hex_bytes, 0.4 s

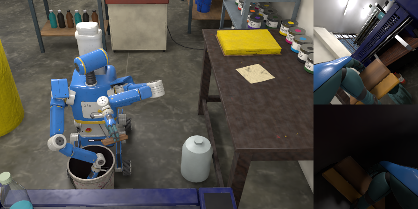R -449 1865 1415, 6 100 7, -73 9 -68, 89, tips 15 -7 124, 21 97 125, 5 97 126. L -239 1249 1272, 25 81 -52, -35 58 74, 89, tips 14 8 124, 21 -96 125, 4 -97 125. Base. Camera 1925, 0 62 78, 100 0 0

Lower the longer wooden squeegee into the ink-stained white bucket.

80282497B8008008003A98008008008008008007F27FE7FB80080080080080080038F800800800800800800800800800800800800
